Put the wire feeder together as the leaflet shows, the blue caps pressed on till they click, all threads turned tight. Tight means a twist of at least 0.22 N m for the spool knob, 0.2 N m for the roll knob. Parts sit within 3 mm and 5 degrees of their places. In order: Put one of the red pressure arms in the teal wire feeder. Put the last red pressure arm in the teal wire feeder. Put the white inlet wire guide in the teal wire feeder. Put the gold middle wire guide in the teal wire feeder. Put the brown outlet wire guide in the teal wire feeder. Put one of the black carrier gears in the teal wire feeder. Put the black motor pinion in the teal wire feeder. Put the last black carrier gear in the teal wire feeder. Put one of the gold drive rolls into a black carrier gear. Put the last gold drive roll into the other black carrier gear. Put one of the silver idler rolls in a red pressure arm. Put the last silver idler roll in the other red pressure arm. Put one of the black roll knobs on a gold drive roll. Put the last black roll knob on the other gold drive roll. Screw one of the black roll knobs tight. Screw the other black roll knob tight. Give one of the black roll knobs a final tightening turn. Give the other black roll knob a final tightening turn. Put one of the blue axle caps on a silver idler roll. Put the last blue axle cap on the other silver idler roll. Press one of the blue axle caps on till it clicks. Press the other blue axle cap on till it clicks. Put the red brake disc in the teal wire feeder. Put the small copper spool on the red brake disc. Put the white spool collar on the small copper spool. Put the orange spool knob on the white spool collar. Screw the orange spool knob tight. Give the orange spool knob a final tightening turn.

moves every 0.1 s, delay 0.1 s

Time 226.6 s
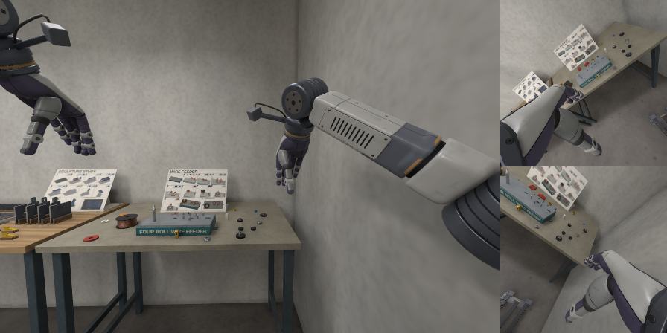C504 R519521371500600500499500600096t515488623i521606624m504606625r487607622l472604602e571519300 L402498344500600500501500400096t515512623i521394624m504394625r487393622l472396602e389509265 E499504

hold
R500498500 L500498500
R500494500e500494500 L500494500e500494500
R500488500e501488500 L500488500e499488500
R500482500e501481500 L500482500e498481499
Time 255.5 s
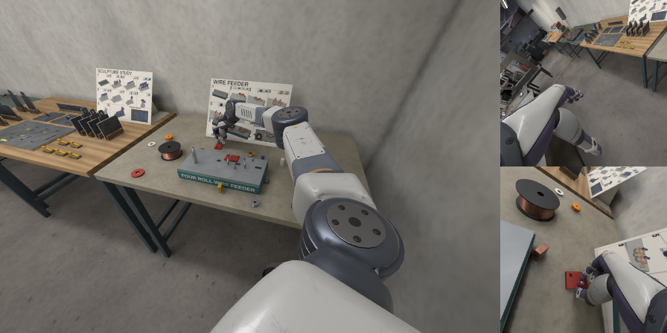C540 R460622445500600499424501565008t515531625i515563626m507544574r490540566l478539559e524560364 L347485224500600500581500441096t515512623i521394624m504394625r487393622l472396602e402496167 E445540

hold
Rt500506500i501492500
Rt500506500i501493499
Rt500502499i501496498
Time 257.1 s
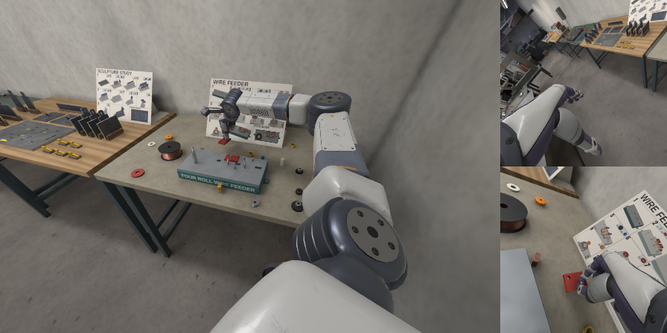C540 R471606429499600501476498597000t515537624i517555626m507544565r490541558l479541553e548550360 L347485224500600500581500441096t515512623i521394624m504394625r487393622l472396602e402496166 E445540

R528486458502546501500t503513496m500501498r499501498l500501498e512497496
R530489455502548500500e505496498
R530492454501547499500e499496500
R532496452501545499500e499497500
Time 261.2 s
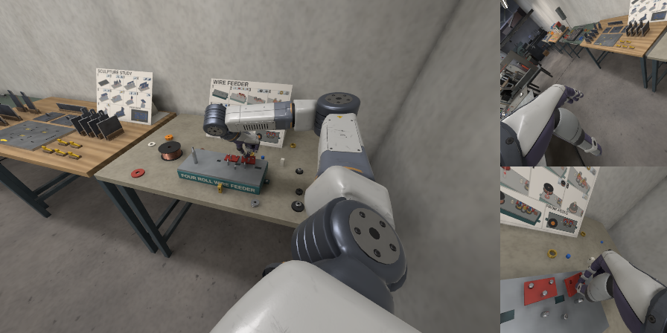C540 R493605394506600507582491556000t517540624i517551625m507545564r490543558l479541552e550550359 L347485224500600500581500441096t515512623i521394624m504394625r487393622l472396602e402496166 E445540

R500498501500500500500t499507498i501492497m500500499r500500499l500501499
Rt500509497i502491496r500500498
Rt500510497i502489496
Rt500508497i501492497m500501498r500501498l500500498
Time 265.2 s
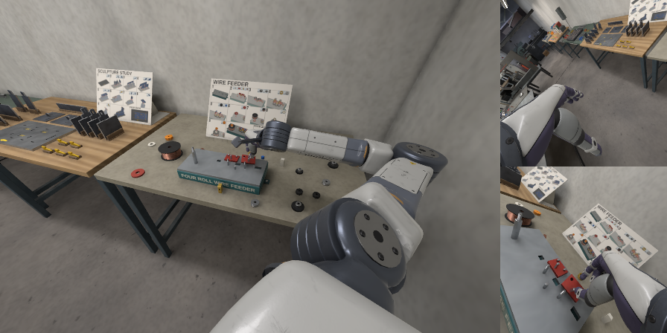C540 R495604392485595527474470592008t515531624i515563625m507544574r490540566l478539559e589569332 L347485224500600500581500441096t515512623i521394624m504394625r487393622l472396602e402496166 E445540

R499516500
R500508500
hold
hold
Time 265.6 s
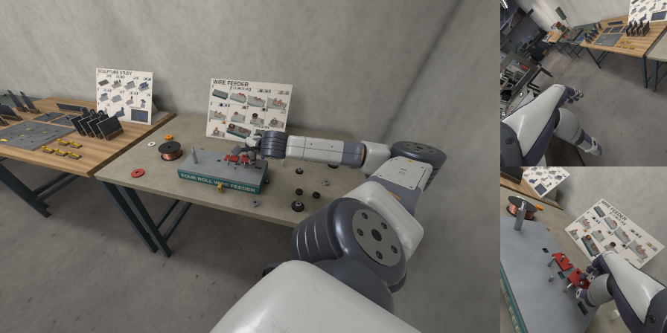C540 R495608392486595527474470592008t515531624i515563625m507544574r490540566l478539559e589568332 L347485224500600500581500441096t515512623i521394624m504394625r487393622l472396602e402496166 E445540

hold
R500501500t500504500i500496500
hold
R501501501t500504500i500495500
Rt500504500i501495500
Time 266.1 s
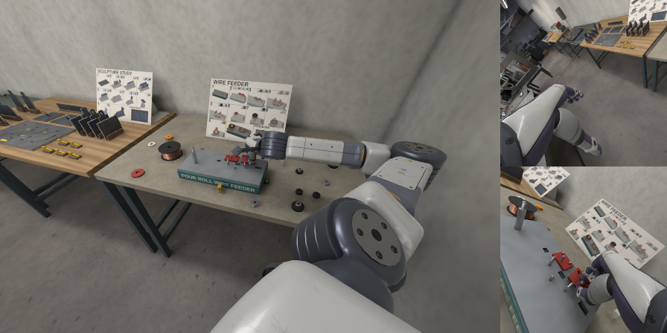C540 R495608392486595527474470592003t515534624i516560625m507544574r490540566l478539559e589568332 L347485224500600500581500441096t515512623i521394624m504394625r487393622l472396602e402496166 E445540

R500499501497500498500i501495500
R499497502494500497500t500504500
R498495504491500495500t500502500i500501500
R498494504489500494500t501504499i501495499m500500499
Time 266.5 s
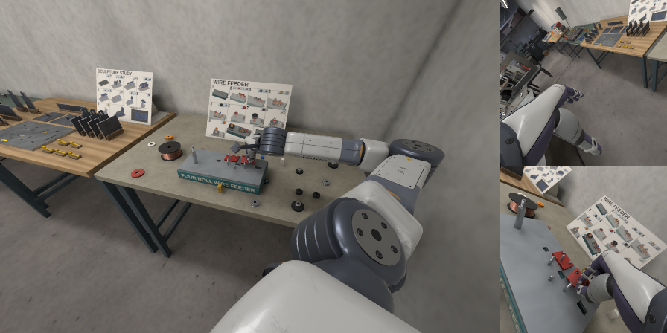C540 R495607393489597520473477594000t515537625i516557626m507544574r490540566l478539559e587567334 L347485224500600500581500441096t515512623i521394624m504394625r487393622l472396602e402496166 E445540

R497493504487500493500t501507497i501491497m500500497r500500497l501500498
R497493504487501493500t501508497i501489496
R497493504492504495500i501493497m500500497r500500497l501501497
R497494503497508498500t500506498i501494498m500500497r500500497l501500497
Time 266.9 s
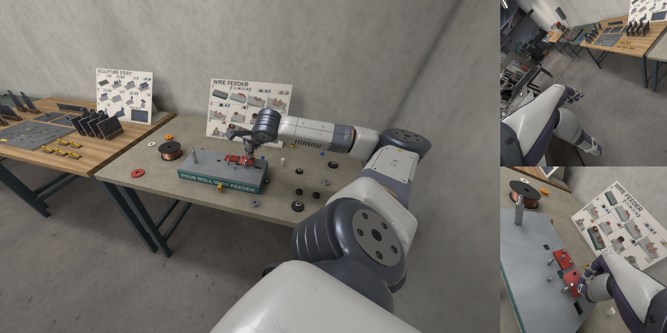C540 R495605394497600505473494596000t515540623i517551624m507544571r490540563l479539557e582563340 L347485224500600500581500441096t515512623i521394624m504394625r487393622l472396602e402496166 E445540

R498496501501510499500t500500501i500500501m500500503r500500503l500500502
R499498501501508499500t500501501i500499501
Rt500502501
hold
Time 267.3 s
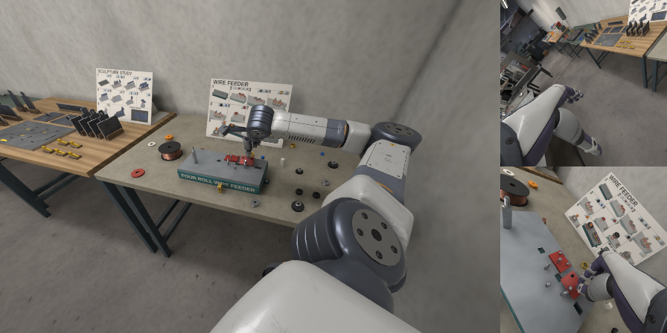C540 R494604394499600506483494598000t515539624i517552626m507544574r490540565l479539559e579562343 L347485224500600500581500441096t515512623i521394624m504394625r487393622l472396602e402496166 E445540

Rt501504498i501495498
Rt500502499i500497499
Rt500497499i499504500
Rt500492500i499510500
Rt500491500i499511500
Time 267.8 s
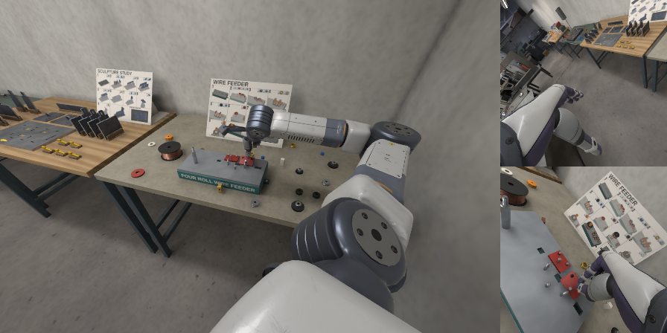C540 R494604394499600506483494598000t515538624i516553625m507544574r490540566l479539559e579562343 L347485224500600500581500441096t515512623i521394624m504394625r487393622l472396602e402496166 E445540

Ri499508500
hold
hold
hold
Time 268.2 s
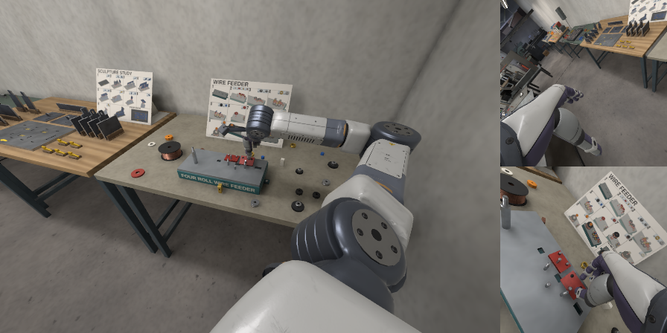C540 R494604394499600506483494598008t515530624i515563625m507544574r490540566l479539559e579562343 L347485224500600500581500441096t515512623i521394624m504394625r487393622l472396602e402496166 E445540

R500496500502496498500
R499491499504491495500
R497488497508482490500
R496490494513474486500
R495494492517470485500
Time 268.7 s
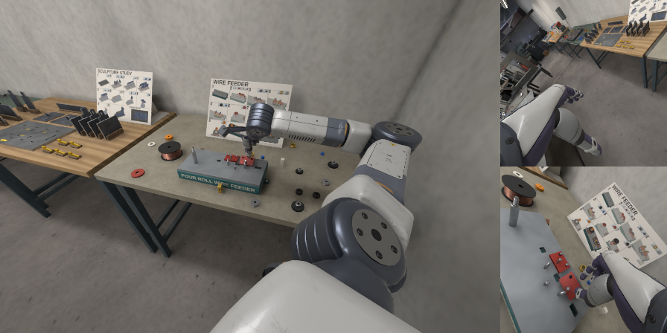C540 R494601394507599513467490594008t515530624i515563625m507544574r490540566l479539559e580562342 L347485224500600500581500441096t515512623i521394624m504394625r487393622l472396602e402496166 E445540

R495498490518470487500
R496501491515476491500
R498503493511483495500
R499505496506490497500
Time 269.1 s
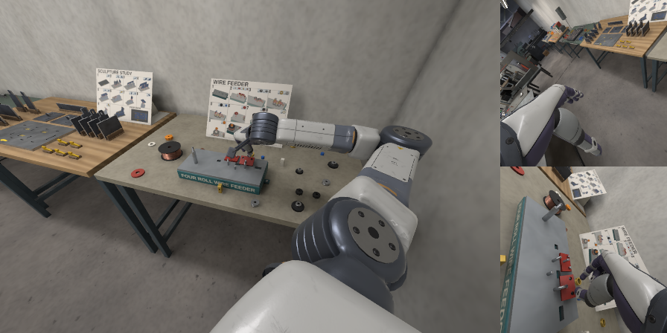C540 R492599391513591538434479572008t515530624i515563625m507544574r490540566l479539559e584563338 L347485224500600500581500441096t515512623i521394624m504394625r487393622l472396602e402496166 E445540

R499507498503495499500e505505495
R499506499
R499503500
hold
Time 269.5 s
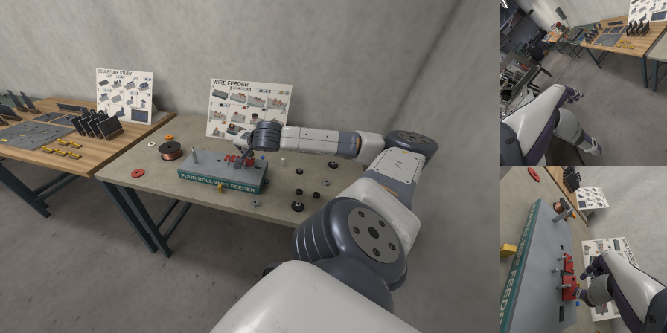C540 R492602391512589543429477566008t515530624i515563625m507544574r490540566l479539559e585564337 L347485224500600500581500441096t515512623i521394624m504394625r487393622l472396602e402496166 E445540

hold
hold
R500511500
R500521499500501500500
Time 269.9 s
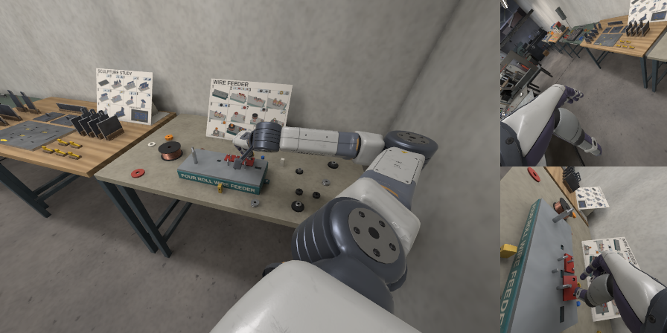C540 R492603391512590543429477566008t515530624i515563625m507544574r490540566l479539559e585564337 L347485224500600500581500441096t515512623i521394624m504394625r487393622l472396602e402496166 E445540

R500522499
R500516499
R500508500
hold
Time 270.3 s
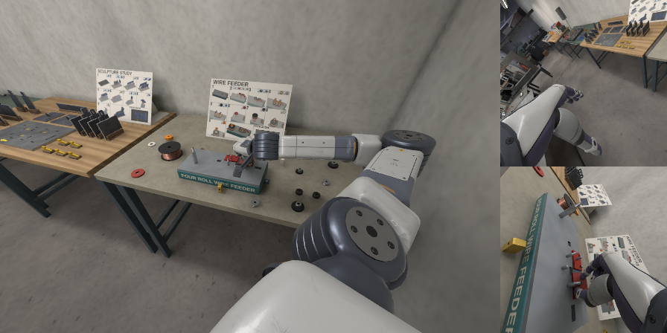C540 R492610390512590543429478567008t515530624i515563625m507544574r490540566l479539559e585564337 L347485224500600500581500441096t515512623i521394624m504394625r487393622l472396602e402496166 E445540

hold
R500500498
R500501497
hold
hold
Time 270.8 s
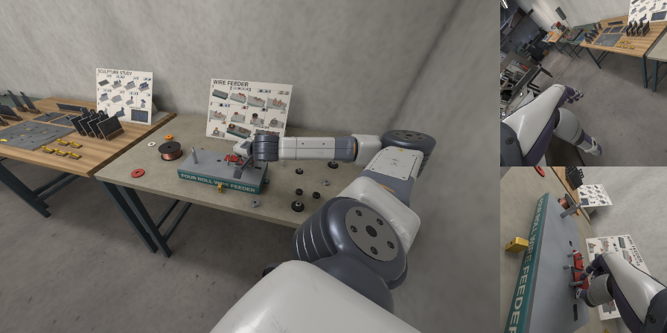C540 R492610390512590543429477567008t515530624i515563625m507544574r490540566l479539559e585564337 L347485224500600500581500441096t515512623i521394624m504394625r487393622l472396602e402496166 E445540

hold
R500499501
R500498503
hold
hold
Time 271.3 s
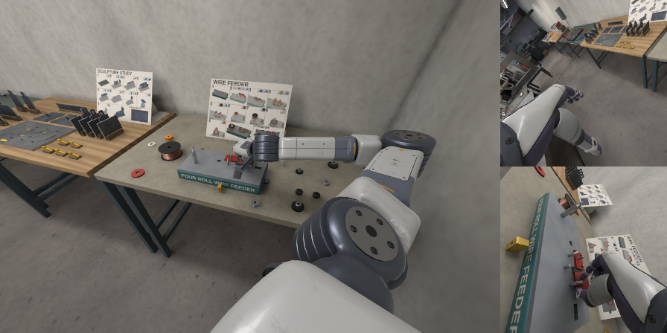C540 R492610390512590543429478567008t515530624i515563625m507544574r490540566l479539559e585563337 L347485224500600500581500441096t515512623i521394624m504394625r487393622l472396602e402496166 E445540

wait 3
Rt500505500i500495500
hold
Ri501495500
Rt500504500i501495500
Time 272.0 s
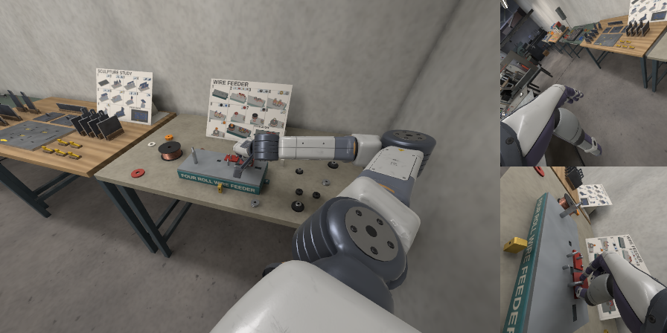C540 R492609390512590543429477567003t515534624i516559626m507544574r490540566l479539559e585563337 L347485224500600500581500441096t515512623i521394624m504394625r487393622l472396602e402496166 E445540

Rt500504500i501495500
Rt500504500
R500500500499500500500t500503499i500496498
Rt501507497i501491496m500499498r500500498l500500499
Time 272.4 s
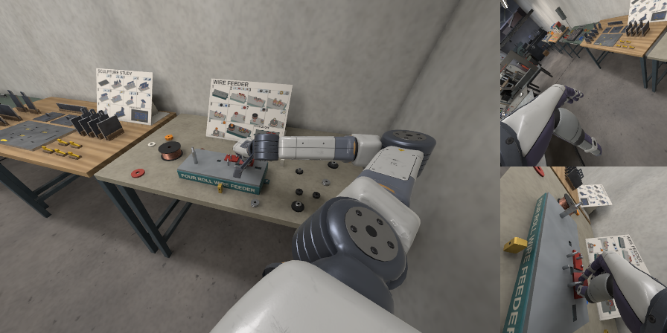C540 R492609390512590543429477567000t515536625i516556626m507544574r490540566l479539559e585563337 L347485224500600500581500441096t515512623i521394624m504394625r487393622l472396602e402496166 E445540

Rt501512495i502487494m500500497r500500497l500500497
Ri502488496m500500497
Rm500500497r500500497l501501497
R500499500m500500497r500500497
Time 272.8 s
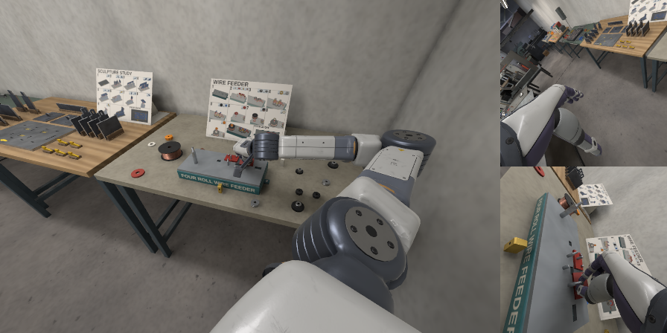C540 R492609390512590542429478567000t515537624i516555625m507544571r491540563l479540556e585563337 L347485224500600500581500441096t515512623i521394624m504394625r487393622l472396602e402496166 E445540

R500497500m500500497l501501498
R500495500i502488495m500500497r500500497l500500498
R501494501498500501500
R501493503494500502500m500500497r499501497l500500498
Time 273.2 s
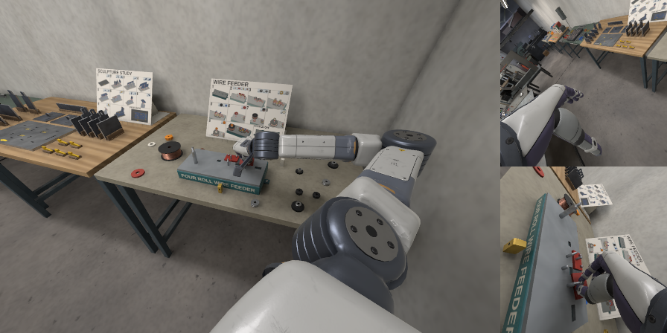C540 R492608390512590542429478567000t515537624i516555625m507544567r491540559l479540554e585563337 L347485224500600500581500441096t515512623i521394624m504394625r487393622l472396602e402496166 E445540

R502492505491500503500
R502493506489500504500t502512496i502489496m500500497l500501498
R502494507489500504500
R502495507489500504500m500501498r500501499l500501499
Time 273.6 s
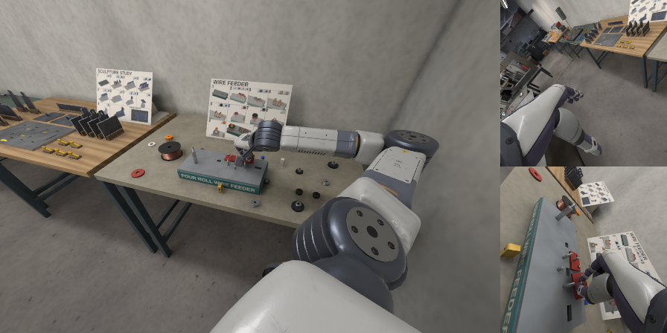C540 R492606392508595531430483570000t515537624i516555625m507544564r490541557l479541552e586564337 L347485224500600500581500441096t515512623i521394624m504394625r487393622l472396602e402496166 E445540

R502495506489500504500
R502496506489500504500
R502497506489500504500r500502499e499503501
R502498506489500504500
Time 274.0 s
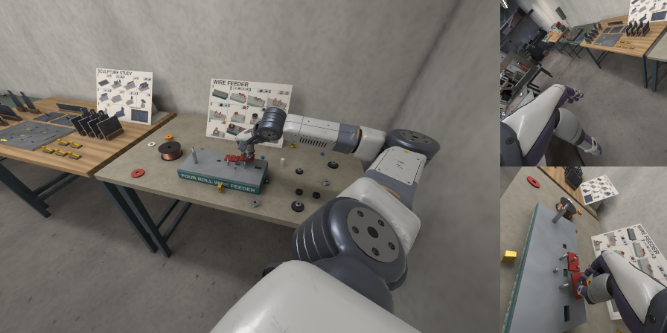C540 R493604394503599516431490571000t515537624i516555625m507545563r490542556l478542551e585564337 L347485224500600500581500441096t515512623i521394624m504394625r487393622l472396602e402496166 E445540

R502498505491500503500
hold
hold
hold
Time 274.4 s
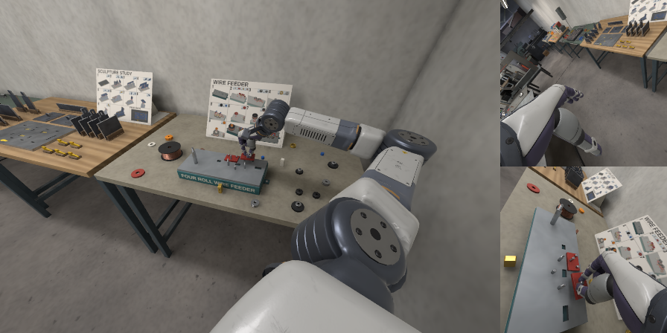C540 R493604395499600506431495572000t515537624i516555625m507545563r490543556l478542551e585564337 L347485224500600500581500441096t515512623i521394624m504394625r487393622l472396602e402496166 E445540

hold
hold
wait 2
R500501500501504501500
R500503499502508501500t503512496
